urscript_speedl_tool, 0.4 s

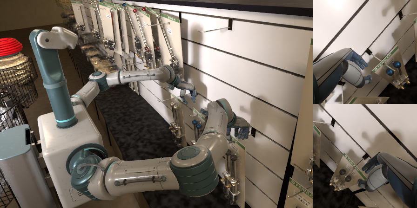R 274 591 794, 7 99 7, 79 -10 60, 27, tips 15 26 122, 21 69 123, 4 68 123, -12 69 119, -28 71 108. L 138 587 1140, 13 99 6, -98 14 -16, 28, tips 15 -26 122, 21 -68 123, 4 -69 123, -12 -69 120, -28 -72 108. Camera 1564, -4 46 89, 100 8 0

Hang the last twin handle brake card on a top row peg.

speedl(in_tool([-0.013, -0.187, -0.049, 0.00, -0.03, 0.00]), a=5) # right
rq_move(180) # right
set_thumb([0.000, 0.000, 0.000]) # right
set_index([0.000, 0.000, 0.000]) # right
set_middle([0.000, 0.000, 0.000]) # right
set_ring([0.000, 0.000, 0.000]) # right
set_little([0.000, 0.000, 0.000]) # right
speedl(in_tool([-0.188, 0.104, -0.011, 0.29, -0.25, -0.29]), a=5) # left
rq_move(179) # left
set_thumb([0.000, 0.000, 0.000]) # left
set_index([0.000, 0.000, 0.000]) # left
set_middle([0.000, 0.000, 0.000]) # left
set_ring([0.000, 0.000, 0.000]) # left
set_little([0.000, 0.000, 0.000]) # left
